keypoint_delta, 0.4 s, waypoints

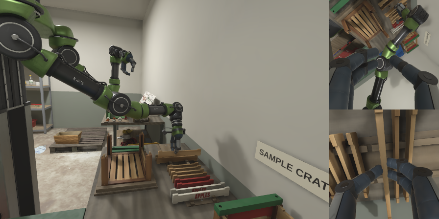R 84 398 859, -1 100 5, -25 -5 97, 2, tips 0 -9 144, 12 10 146, -12 10 146. L -227 -37 1073, 32 77 -55, 83 -51 -24, 18, tips 0 18 146, 12 -17 146, -12 -17 147. Base. Camera 490, 1 18 98, 100 -6 0

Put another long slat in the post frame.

R501432500498500505500500496t500526485i500476487m500476487 L501432500503496500495501502t500500500i500501500m500500500 B500500500
